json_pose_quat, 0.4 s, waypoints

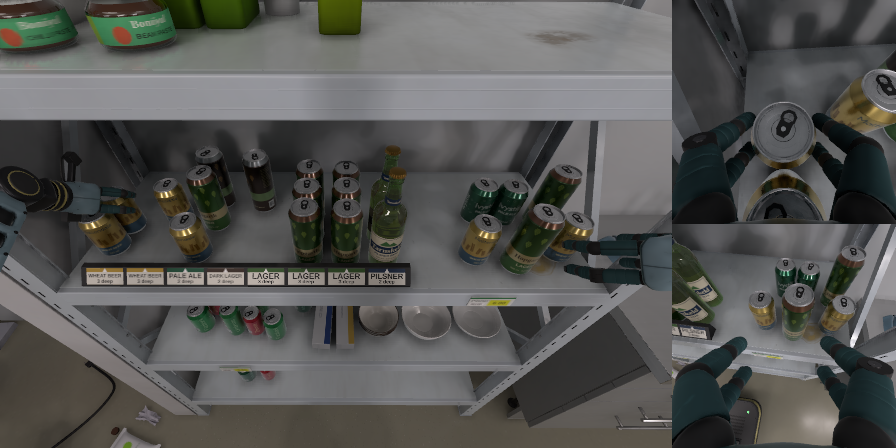R 417 -402 208, 70 9 -71, 14 -99 0, 75, tips 19 -46 131, 19 46 131, -19 46 131, -19 -45 131. L 672 530 93, 70 -6 -71, -9 -100 0, 57, tips 18 36 131, 19 -37 131, -19 -38 131, -19 37 131. Base. Head 0 45. Camera 135 0 556, 70 0 -71, 0 -100 0
{"right": {"position": [0.417, -0.402, 0.208], "rotation": [0.024, -0.922, -0.064, -0.382], "gripper": 0.075, "thumb": [0.019, -0.046, 0.131], "index": [0.019, 0.046, 0.131], "middle": [-0.019, 0.046, 0.131], "ring": [-0.019, -0.045, 0.131]}, "left": {"position": [0.672, 0.530, 0.093], "rotation": [0.017, 0.923, -0.042, 0.382], "gripper": 0.057, "thumb": [0.018, 0.036, 0.131], "index": [0.019, -0.037, 0.131], "middle": [-0.019, -0.038, 0.131], "ring": [-0.019, 0.037, 0.131]}, "base": [0.000, 0.000, 0.000], "head": [-0.001, 0.786]}

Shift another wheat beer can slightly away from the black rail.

{"right": {"position": [0.416, -0.402, 0.208], "index": [0.019, 0.045, 0.131]}, "left": {"position": [0.671, 0.531, 0.096], "rotation": [0.017, 0.925, -0.042, 0.377], "gripper": 0.039, "thumb": [0.018, 0.022, 0.128], "index": [0.019, -0.014, 0.126], "middle": [-0.019, -0.014, 0.126], "ring": [-0.019, 0.014, 0.127]}, "head": [0.001, 0.786]}
